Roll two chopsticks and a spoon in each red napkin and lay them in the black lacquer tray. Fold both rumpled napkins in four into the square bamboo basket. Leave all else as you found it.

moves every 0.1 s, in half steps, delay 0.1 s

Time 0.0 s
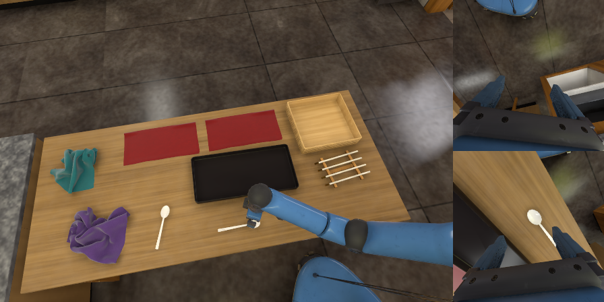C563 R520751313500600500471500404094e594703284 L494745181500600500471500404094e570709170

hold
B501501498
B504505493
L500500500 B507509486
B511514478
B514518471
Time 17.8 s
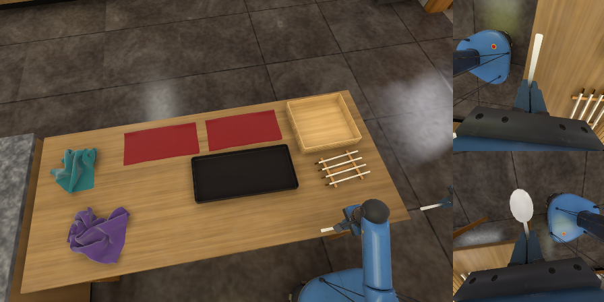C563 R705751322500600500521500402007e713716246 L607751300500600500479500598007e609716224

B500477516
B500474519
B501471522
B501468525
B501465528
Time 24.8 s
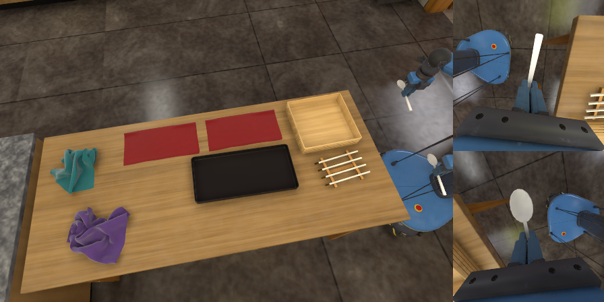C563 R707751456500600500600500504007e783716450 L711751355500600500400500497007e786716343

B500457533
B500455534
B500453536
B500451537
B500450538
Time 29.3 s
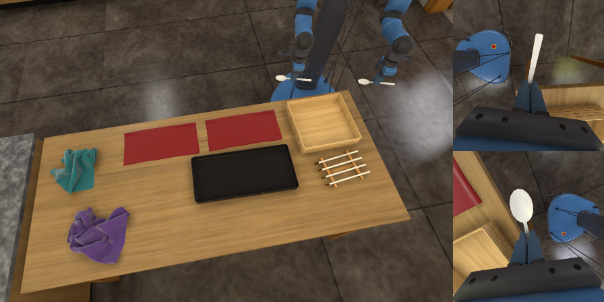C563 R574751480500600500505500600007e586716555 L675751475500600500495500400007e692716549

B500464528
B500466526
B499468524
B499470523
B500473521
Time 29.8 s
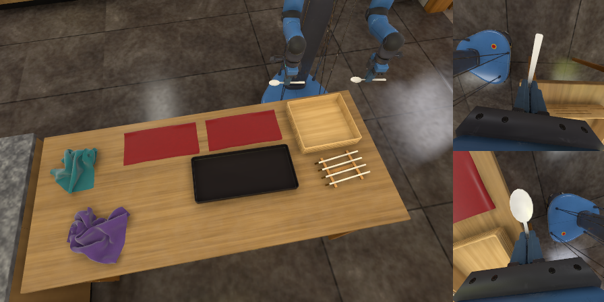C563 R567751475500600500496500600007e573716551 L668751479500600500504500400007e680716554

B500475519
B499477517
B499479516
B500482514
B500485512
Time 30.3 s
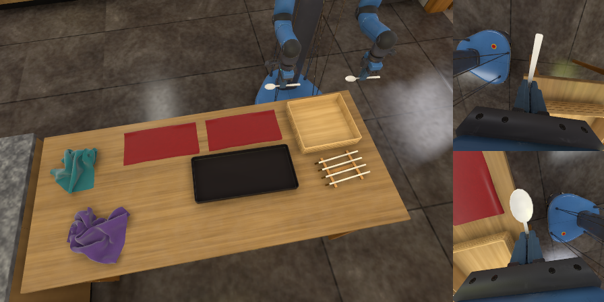C563 R561751470500600500488500599007e560716546 L661751482500600500511500401007e667716558

B499487510
B499490508
B500492506
B500495504
B500497502
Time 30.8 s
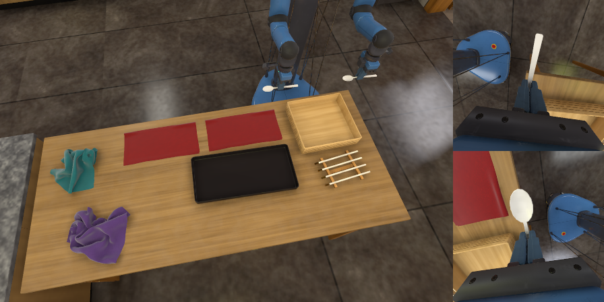C563 R558751468500600500485500599007e556716544 L658751483500600500515500401007e662716559

B500498501
B501495500
B502489500
B503483500
B504477500
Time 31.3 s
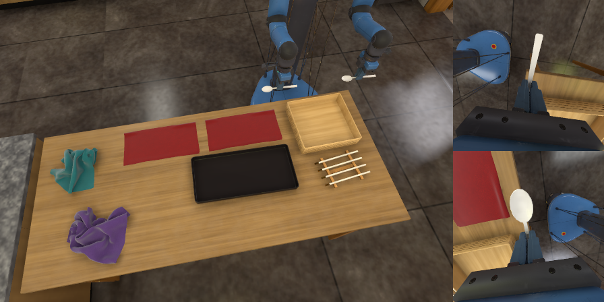C563 R556751467500600500484500599007e552716542 L656751482499600500515500401007e658716558

B505471500
B505466500
B506462500
B507457500
B508452501
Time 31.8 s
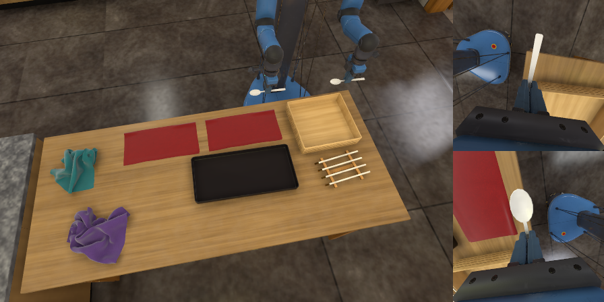C563 R538751461500600500484500599007e533716536 L638751476500600500515500401007e639716552

B509448501
B509444500
B509441500
B510438500
B511436500
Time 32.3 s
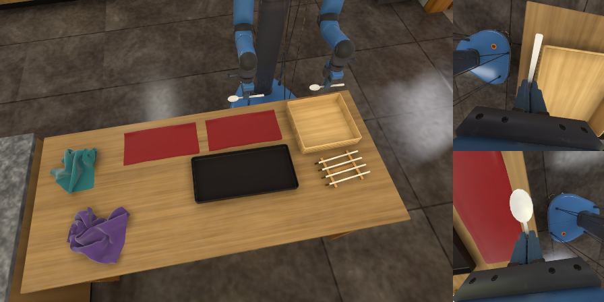C563 R509751451500600500484500599007e503716526 L609751467500600500515500401007e609716542

B511434501
B511433501
B511432500
B511432500
B511432501
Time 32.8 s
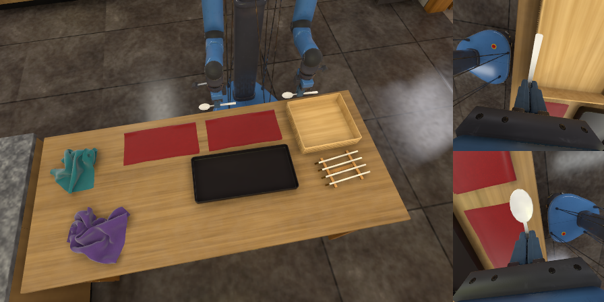C563 R474751439500600500484500599007e467716515 L574751455500600500515500401007e573716530

B511433501
B511435500
B510436500
B510439500
B510442500
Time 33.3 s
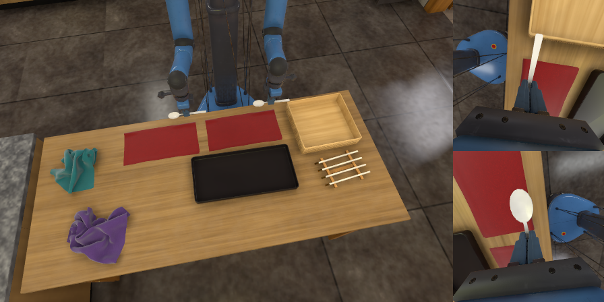C563 R439751428500600500484500599007e433716503 L539751443500600500515500401007e539716519

B509445500
B508449501
B507454501
B507458500
B506463500
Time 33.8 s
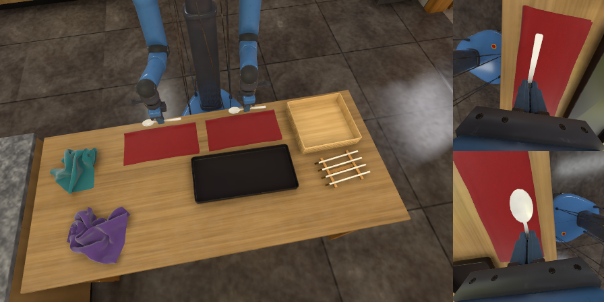C563 R414751419500600500484500599007e411716496 L514751435500600500516500401007e517716512

B505468500
B504473500
B504479500
B503485500
B501491500
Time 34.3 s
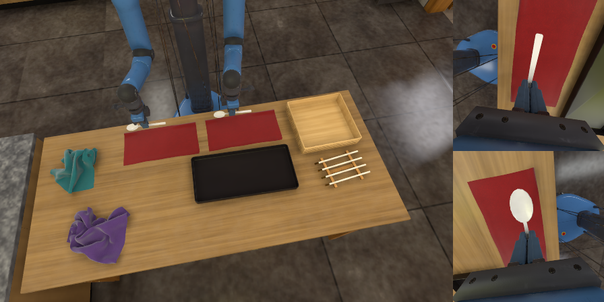C563 R397751414500600500484500599007e394716490 L497751430500600500516500401007e500716506

hold
hold
hold
hold
hold
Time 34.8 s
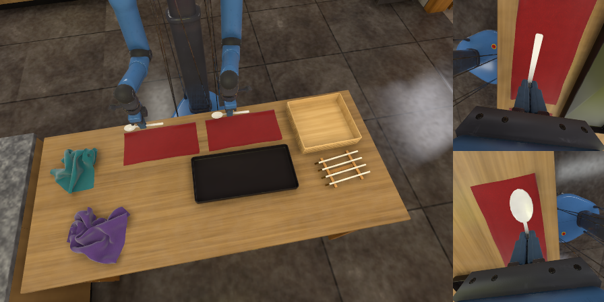C563 R396751414500600500484500599007e393716490 L496751430500600500516500401007e499716506

R498502498
R500508498 L500508498
R502516496 L502518498
R502530492500498500500 L504530496500498500500
R504542486 L504542494
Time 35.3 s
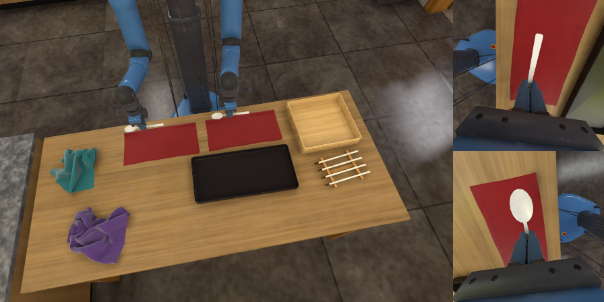C563 R396753413500600500484500599007e393716490 L496753429500600500516500401007e499716506

R504550484500498500500 L504550492500498500500
R502550482 L504550492500496500500
R500544486 L502544494
R502538492 L502538496
R502530496 L502530498
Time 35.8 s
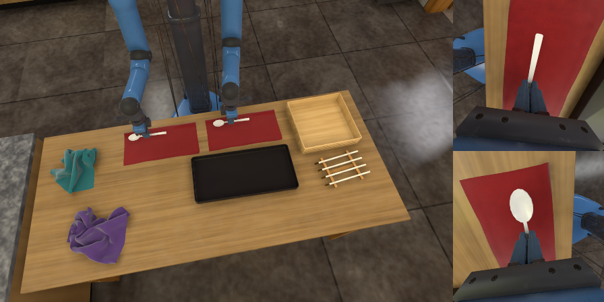C563 R397766409500600500482500598007e393716488 L497766427500600501518501402007e499716506

R500524500 L500524500
R500520502 L500520500
R500520500 L500520502
R500516500500498500500 L500514500
R500508500 L500508500
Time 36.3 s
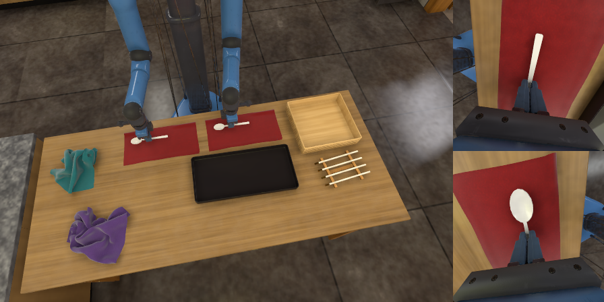C563 R397774408500600500482500598007e393716488 L497774427500600500518500402007e499716506

R500502500 L500504500
hold
hold
hold
R500500500500500500517 L500498500500500500517
hold
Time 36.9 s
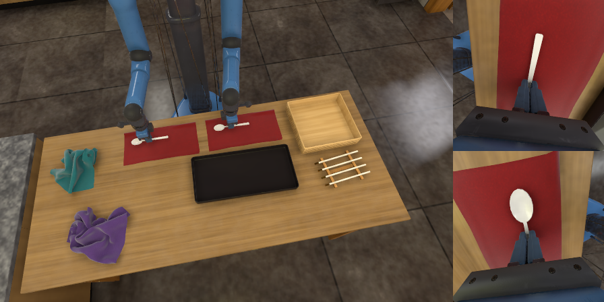C563 R397774408500600500481500598007e393716488 L497774427500600500518500402007e499716507

hold
hold
hold
hold
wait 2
R500490502 L500490500
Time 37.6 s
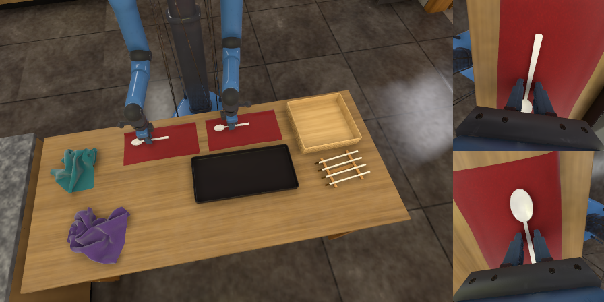C563 R397774408500600500481500598024e393716488 L497774427500600500518500402024e499716506

R500480502 L500480500
R502466502 L502466498
R504454506 L504454496500498500500
R510452512 L510446490500496500500
R516456520 L516448484500496500500
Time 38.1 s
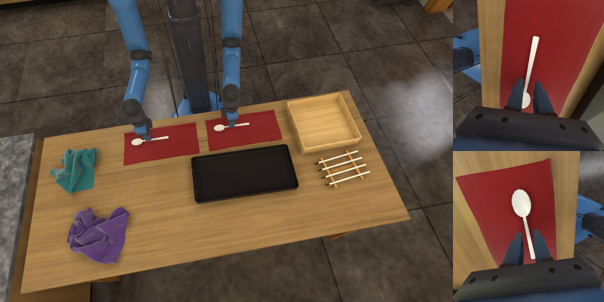C563 R398765410500600500481500598024e394716489 L499764425500600500520500402024e499716505

R518458522 L520450480500496500500
R518462522 L520454480500494500500
R514474518 L514466486
R510484512 L510480490
R504492506 L504490494500498498500
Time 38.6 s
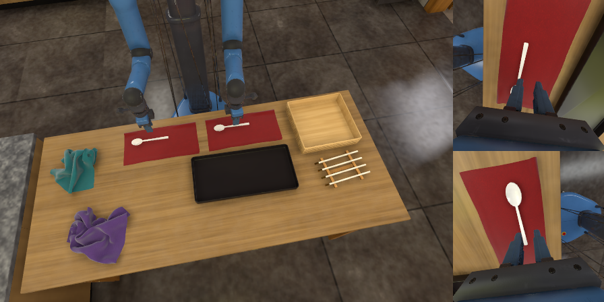C563 R402756415500600500481500598024e394716492 L503754421500600500523500403024e500715499

hold
hold
hold
B501503500
B504511501
B508523502
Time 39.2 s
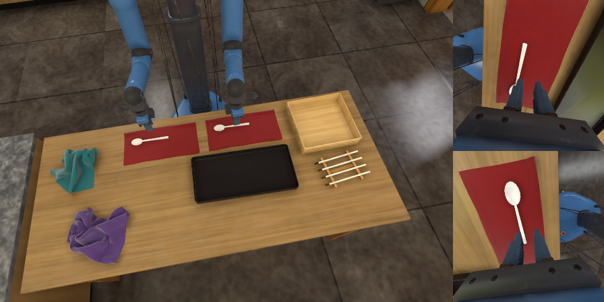C563 R403756415500600500481500598024e394716492 L503753421501600500524500403024e500714498

B513535502
B516544502
B519552503
B520557504
B521559504
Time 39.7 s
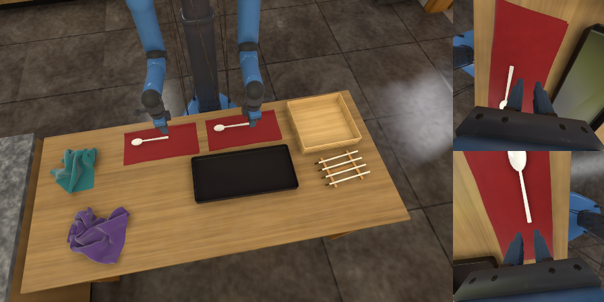C563 R424756411500600500481500598024e415716488 L525754417501600500525500403024e521715495

B521558504
B520555504
B518550503
B516543503
B513534502
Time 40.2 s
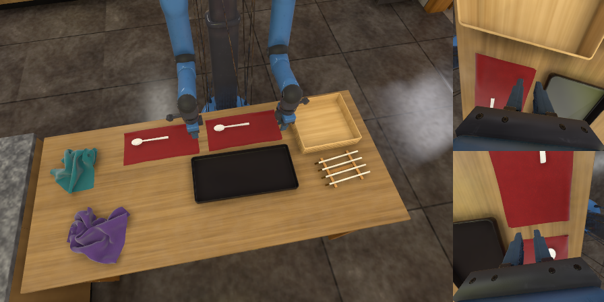C563 R459756404500600500479500598024e448716481 L559754413500600500526500403024e554715490

B508522501
B503510501
hold
hold
hold
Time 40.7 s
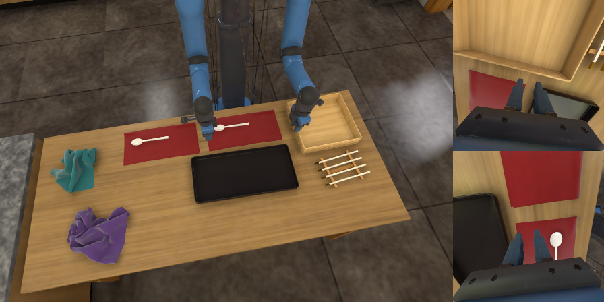C563 R471756402500600500479500598024e459716479 L571754411500600500527500404024e565715489

hold
hold
R504498500
hold
hold
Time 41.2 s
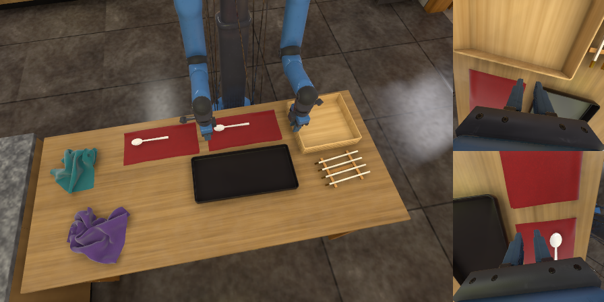C563 R471756402500600500479500598024e459716479 L571754411500600500527500404024e565715489

L508498496500500500535
L524500486
L542502476
L558502469500498500500
L568500463
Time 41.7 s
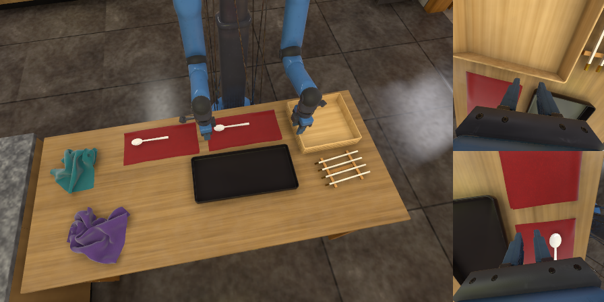C563 R470756403500600500479500598024e459716479 L577754408500600500527500404051e567713484

L570500461500498500500
L568500461
L568500461
L570500461498498498500
L572500461
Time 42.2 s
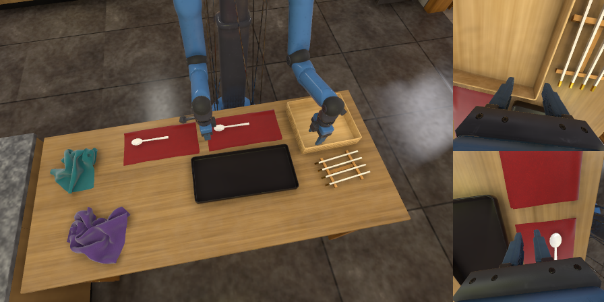C563 R470756402500600500479500598024e459716479 L595754398500600500528500404059e574709474

L570500461500498500500
L568500463500498500500
L568504463
L568510463
L560520467
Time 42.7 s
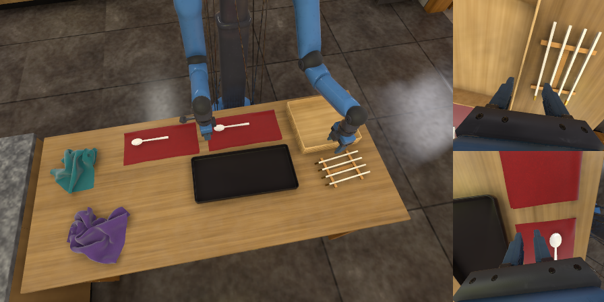C563 R470756402500600500479500598024e459716479 L616755386500600500529500404059e586699458

L550530475
L536528482
L522520488
L510510494
hold
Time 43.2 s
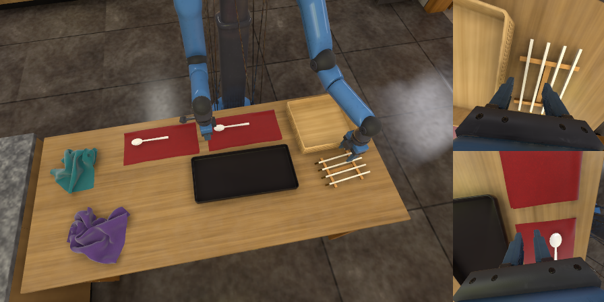C563 R470756402500600500479500598024e459716479 L627762381500600500529500404059e592692452

L500500500500498500500
hold
hold
L500502500
L500508500
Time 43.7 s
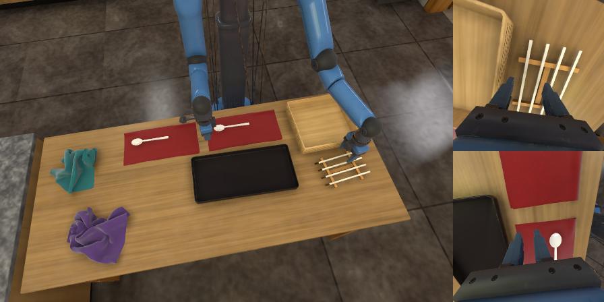C563 R470756402500600500479500598024e459716479 L627762381500600500530500405059e592692451

L500516500
L502522500
L502526498
L502528498
L504526498
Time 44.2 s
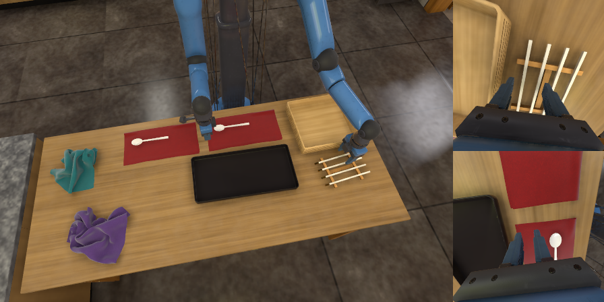C563 R470756402500600500479500598024e459716479 L627768380500600500530500405059e593689449

L504524498
L502518498
L500510500
hold
hold
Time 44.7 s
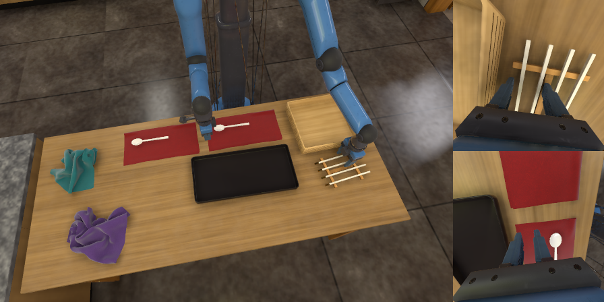C563 R470756402500600500479500598024e459716479 L628773380500600500530500405059e594687447

hold
L500500500500502500497
L500500500500502500496
hold
L500498500500500500497
hold
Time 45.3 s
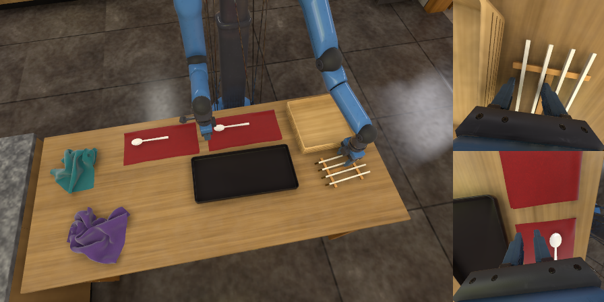C563 R470756402500600500479500598024e459716479 L628773380500600500529500404052e594687447

L500500500500500500497
hold
L500500500500500500497
hold
L500498500500500500497
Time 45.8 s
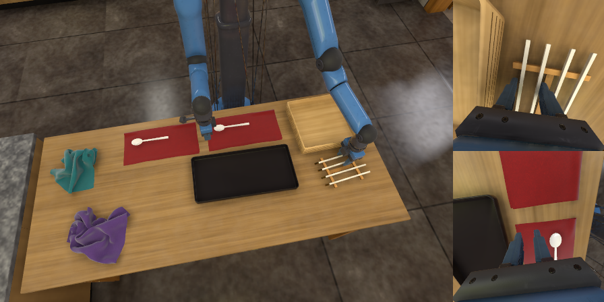C563 R470756402500600500479500598024e459716479 L628773380500600500529500404046e594686447

hold
L500500502500500500497
L500500502
L500500500500498500497
hold
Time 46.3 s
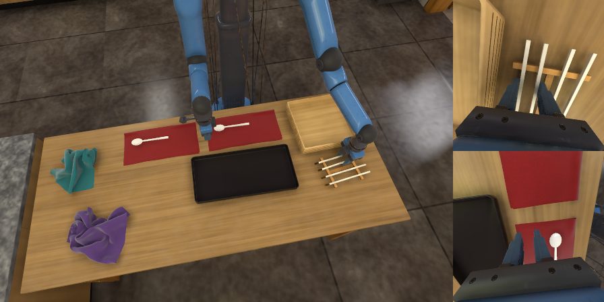C563 R470756402500600500479500598024e459716479 L628773380500600500530500404037e594686447

L500498500500500500497
hold
L500500502500500500497
hold
L500500500500500500497
